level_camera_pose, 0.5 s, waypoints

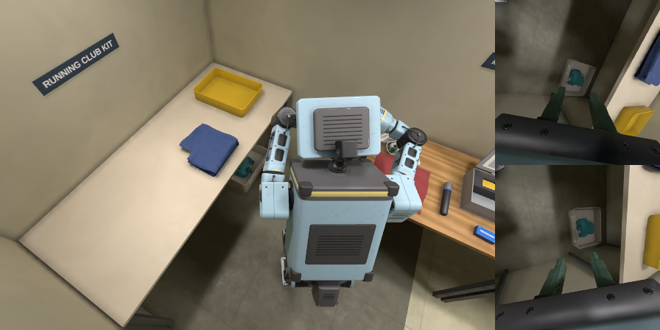R 431 1057 960, -46 87 18, -81 -50 32, 40. L 360 1054 785, -47 86 19, -81 -50 31, 41. Base. Camera 1204, 0 83 55, 100 0 0
R608764490454587518419450532040 L590763446453586519419450531041 B500500500

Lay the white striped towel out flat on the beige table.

B450417451
